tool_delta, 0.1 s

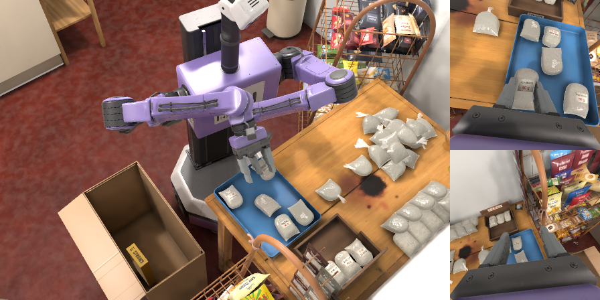R 107 1078 605, 33 67 -66, -90 0 -45, 63. L 149 1350 781, 41 76 -51, -78 0 -62, 38. Base. Camera 2178, 1 85 53, 100 -1 0

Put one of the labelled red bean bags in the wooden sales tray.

R500500500 L516500481500500500498
